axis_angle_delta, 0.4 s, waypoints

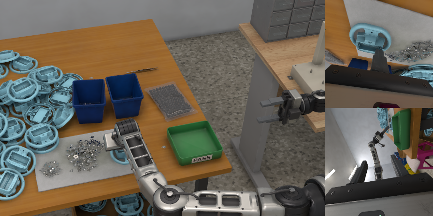R 488 72 136, 0 100 0, 1 0 -100, 60. L 544 538 46, 53 -1 -85, 1 100 0, 0. Camera -650 806 1304, 71 -24 -66, -30 -95 3

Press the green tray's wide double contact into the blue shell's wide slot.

right position: 0.2 0.2 -0.2; rotation: -0.65 0.76 0.01 0.3
left position: -0.2 0.1 -2.7; rotation: -0.07 0.99 -0.08 2.4
